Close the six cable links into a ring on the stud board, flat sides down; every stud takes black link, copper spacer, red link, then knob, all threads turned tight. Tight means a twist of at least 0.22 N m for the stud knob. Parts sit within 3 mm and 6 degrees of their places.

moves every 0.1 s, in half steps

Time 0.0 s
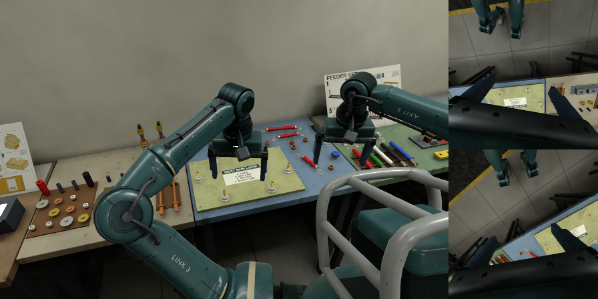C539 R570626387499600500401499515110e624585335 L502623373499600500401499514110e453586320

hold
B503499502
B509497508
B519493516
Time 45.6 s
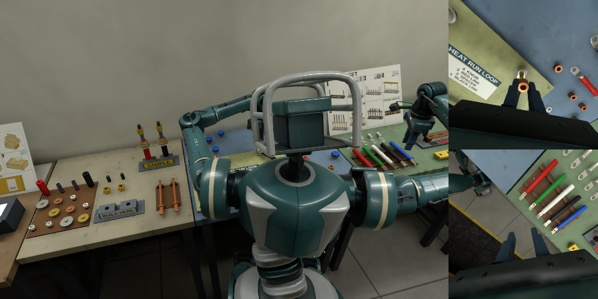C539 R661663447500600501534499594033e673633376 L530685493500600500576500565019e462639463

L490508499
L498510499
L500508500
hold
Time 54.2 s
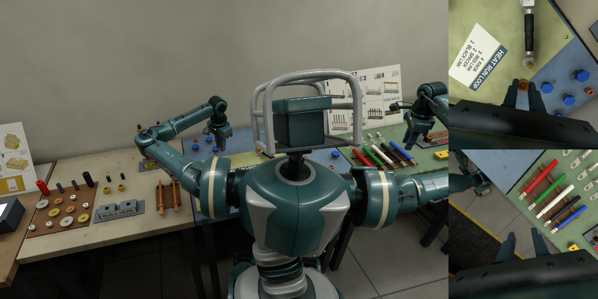C539 R661663447500600501534499594033e673633376 L486685483500600501435499576020e425640440

L462500480
L479506487
L489510495
L496510499
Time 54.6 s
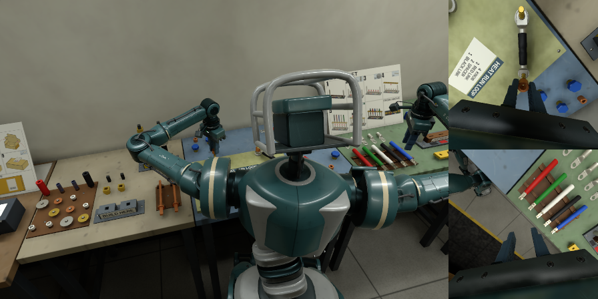C539 R661663447500600501534499594033e673633376 L480686480500600500434500575020e420641435

L500508500
L500504500
hold
hold
hold
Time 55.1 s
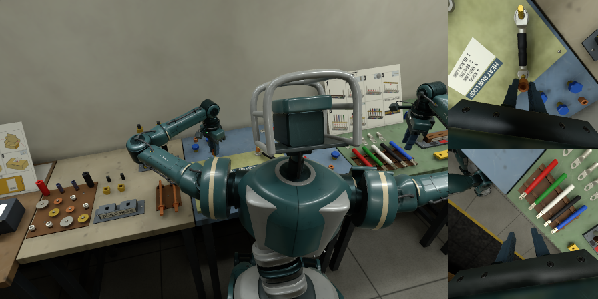C539 R661663447500600501534499594033e673633376 L480687480500600500434500575020e420641435

L502504501
L502508501
L500510500
L500510500
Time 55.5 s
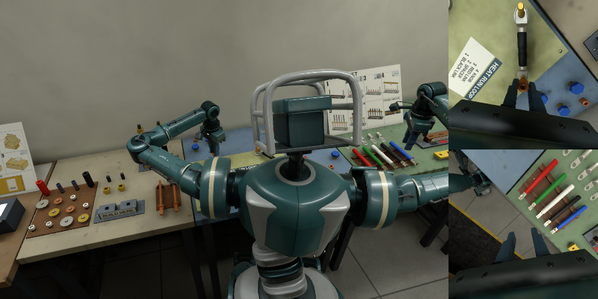C539 R661663447500600501534499594033e673633376 L480689480500600500434500575020e420642435

L500512500
L500510500
L500510500
L500510500
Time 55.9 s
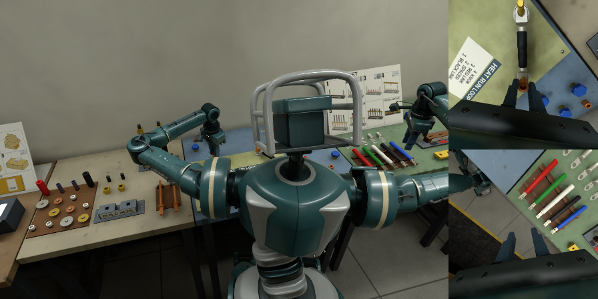C539 R661663447500600501534499594033e673633376 L480691480500600500434500575020e420643435

L500510500
L500510500499500502500
L500510500
L500512500
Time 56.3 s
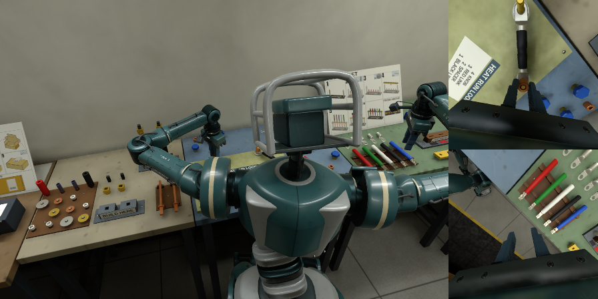C539 R661663447500600501534499594033e673633376 L480693480499600500434500575020e420643435

L500512500
L500510500
L500510500
L500510500
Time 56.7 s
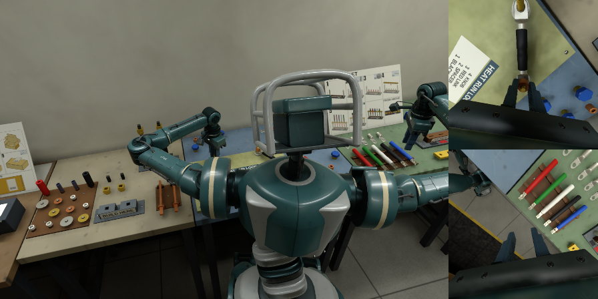C539 R661663447500600501534499594033e673633376 L480696480499600500434500575020e420644435

L500506500
hold
hold
L500502500500500500539
hold
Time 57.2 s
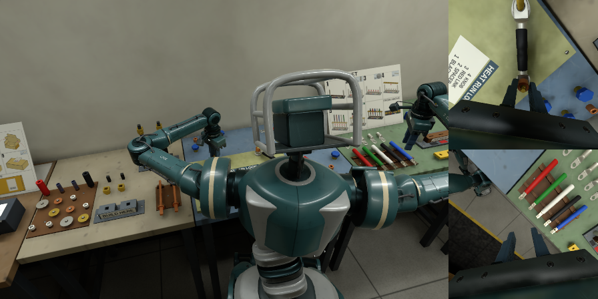C539 R661663447500600501534499594033e673633376 L480696480499600500434500575027e420644435

hold
hold
hold
hold
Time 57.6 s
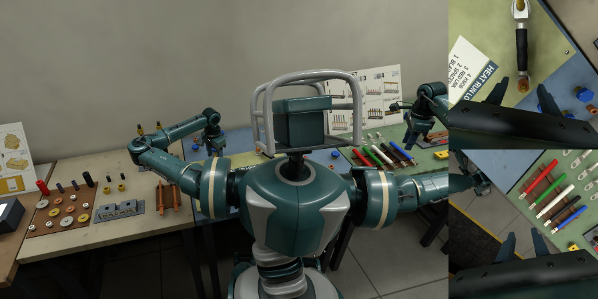C539 R661663447500600501534499594033e673633376 L480696480499600500434500575059e420644435

hold
hold
L500492500
L500472500
L495454509500498500500
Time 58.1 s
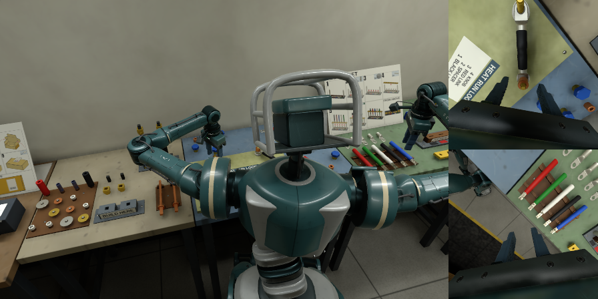C539 R661663447500600501534499594033e673633376 L480693480499600500434500575059e420644435

L484448525500494500500
L472460546500478500500
L458486569500450500500
L450510583500428500500e514496517
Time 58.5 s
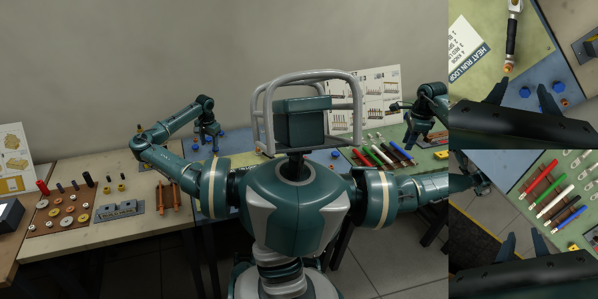C539 R661663447500600501534499594033e673633376 L473686492500600500417500556059e422642437

L444520588500416500500
L444520590500410500500
L446522590500410500500
L446522590502410501500
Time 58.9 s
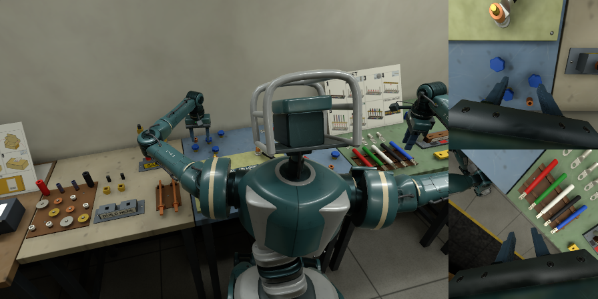C539 R661663447500600501534499594033e673633376 L462691511500600499400500495059e427642443

L444522588501412502500
L449524581501424502500
L459528567502450501500e549504540
L474528546502474501500e538504526
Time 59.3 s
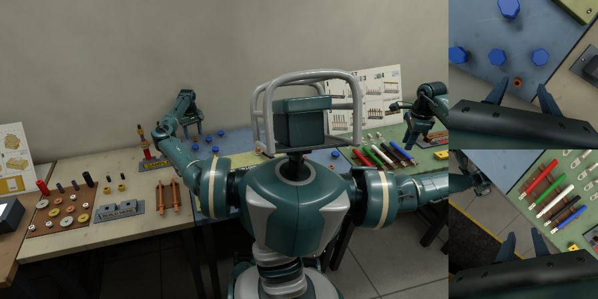C539 R661663447500600501534499594033e673633376 L452696526500600499413500450059e437643452

L484528525e522508517
L495524511e509508505
L498518506
L499512502
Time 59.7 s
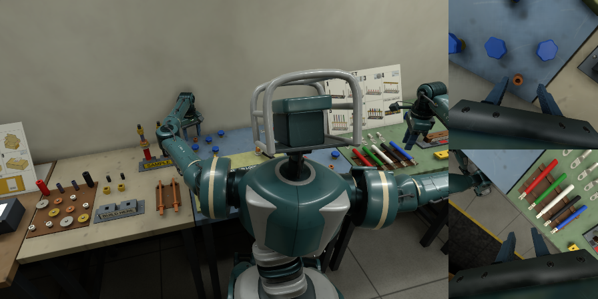C539 R661663447500600501534499594033e673633376 L451700529500600500414500448059e441645454

L500506500
L500504500
L500502500
hold
hold
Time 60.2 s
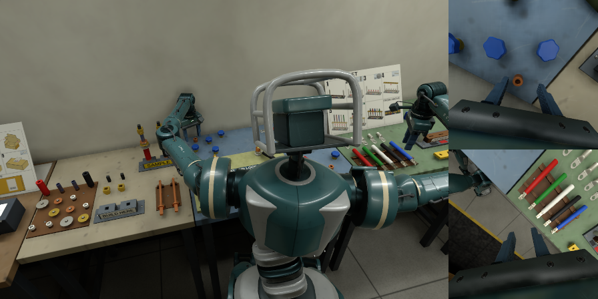C539 R661663447500600501534499594033e673633376 L451701529500600500414500448059e441645454

hold
L501504498500492500500
L501508498500482500500
L502510499500478500500
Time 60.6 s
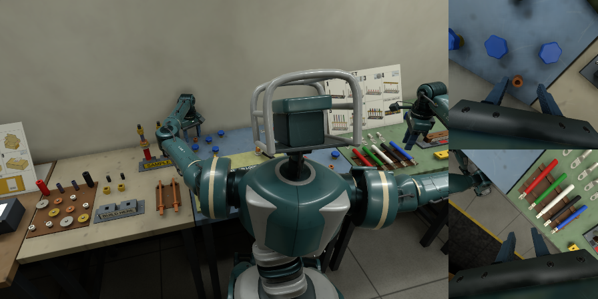C539 R661663447500600501534499594033e673633376 L451702528500600500419500441059e440646454

L502510499500478500500
L501510498500484500500
L500510500
L500510500
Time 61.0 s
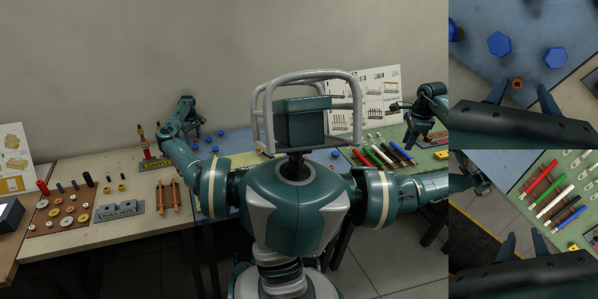C539 R661663447500600501534499594033e673633376 L451704528500600500425500434059e440647454

L500510500
hold
hold
hold
L500500500500500500460
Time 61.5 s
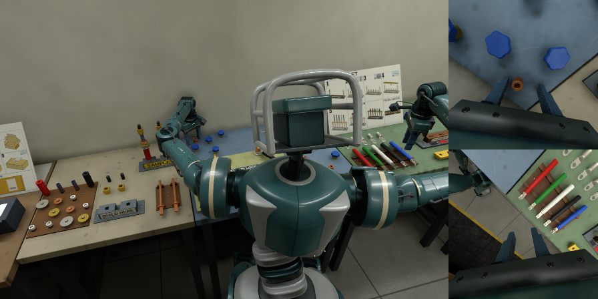C539 R661663447500600501534499594033e673633376 L451705528500600500424500434059e440647454

L500500500500500500460
L500500500500500500460
L500500500500500500465
hold
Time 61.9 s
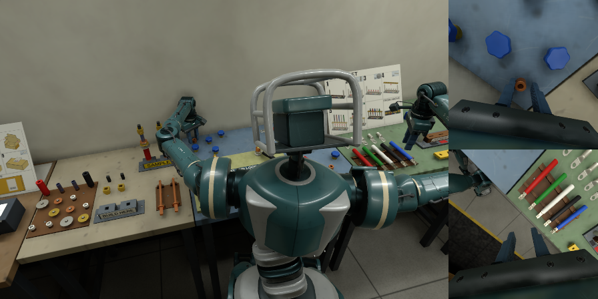C539 R661663447500600501534499594033e673633376 L451705528500600500424500434028e440647454

hold
hold
hold
L500492500
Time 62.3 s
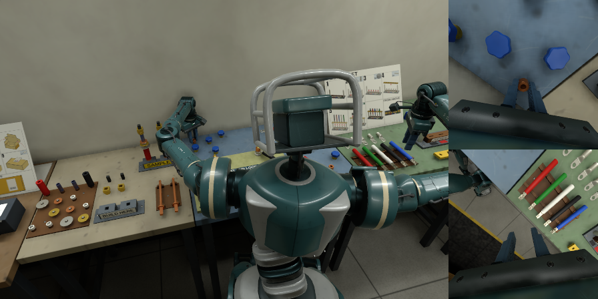C539 R661663447500600501534499594033e673633376 L451705528500600500424500434021e440647454

L502470499
L507448485500502500500
L510436459500510500500
L513442431500524500500
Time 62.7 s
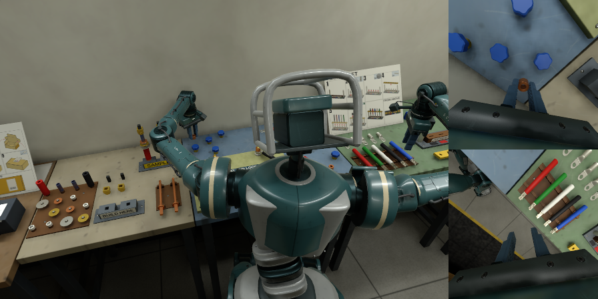C539 R661663447500600501534499594033e673633376 L453694523499600501421500438021e436644451

L514462404498544499500e427486432
L516478386498560499500e425494423
L519484374498572499500e431498419
L520486370498580499500
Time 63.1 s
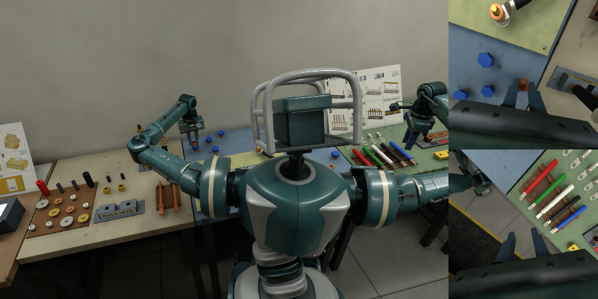C539 R661663447500600501534499594033e673633376 L456689498499600501402499479021e420642435

L521486366498582499500
L519486368498582499500
L519486368498580499500
L519486374496574499500
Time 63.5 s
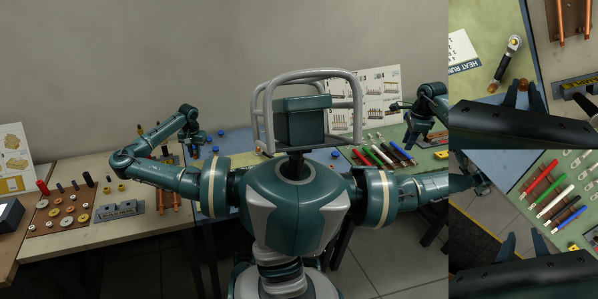C539 R661663447500600501534499594033e673633376 L460686470499600501407499536021e410643418

L518488393498554499500
L513492416498532499500
L508500444498516499500
L505506468
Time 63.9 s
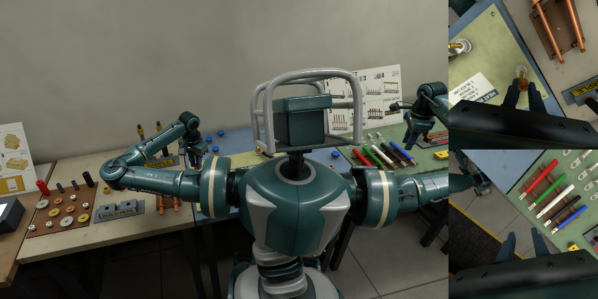C539 R661663447500600501534499594033e673633376 L462685455500600500417500555021e407644406

L503510484
L502510494
L500508500
L500506500
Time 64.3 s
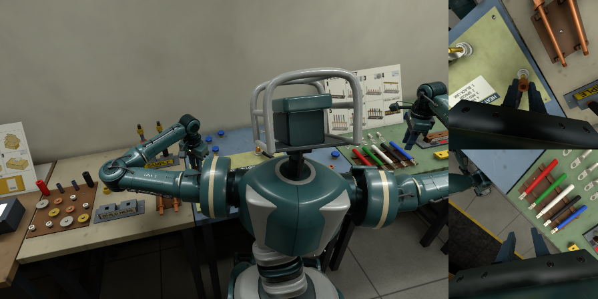C539 R661663447500600501534499594033e673633376 L462687453500600500417500556021e407644405

hold
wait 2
L501502502
L501506502
L502510501
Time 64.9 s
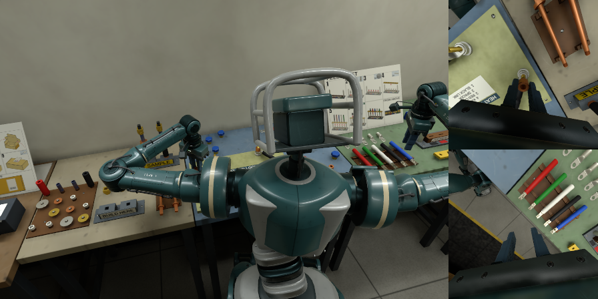C539 R661663447500600501534499594033e673633376 L463688454500600500417500556021e407644405

L502510501
L500510500
L500510500
L500510500
